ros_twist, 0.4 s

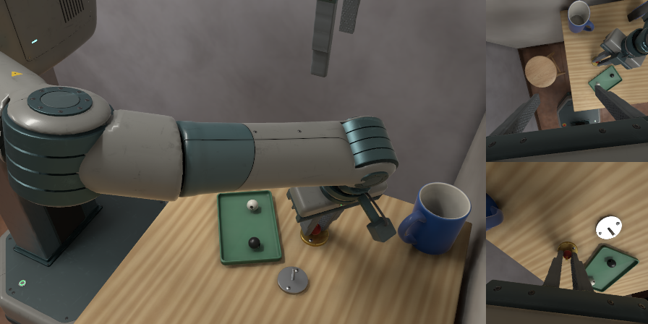R 695 -93 26, -22 25 -94, -71 -70 -2, 19. L 646 60 271, 0 0 -100, 0 -100 0, 128. Camera 811 -605 668, -31 65 -70, 90 43 0

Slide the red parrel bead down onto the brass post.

right_twist: {linear: {x: 0.000, y: 0.001, z: -0.002}, angular: {x: 0.00, y: 0.00, z: 0.00}}
right_gripper: {position: 0.034}
left_twist: {linear: {x: 0.000, y: 0.000, z: 0.000}, angular: {x: 0.00, y: 0.00, z: 0.00}}
left_gripper: {position: 0.128}
